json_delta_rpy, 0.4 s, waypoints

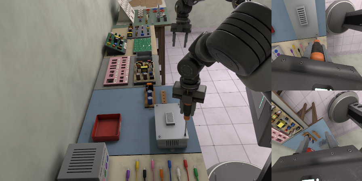R 478 -412 232, 4 34 -94, -99 12 0, 55. L 388 126 217, 1 0 -100, -99 12 -1, 29. Camera 372 720 782, 27 -74 -61, -96 -27 -10

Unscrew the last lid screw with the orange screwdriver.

{"right": {"position": {"x": 0.6, "y": 0.4, "z": -0.1}}, "left": {"position": {"x": 0.6, "y": 0.2, "z": -2.0}, "rotation": {"roll": 0.0, "pitch": 0.0, "yaw": 55.6}, "grip": 0.00}}
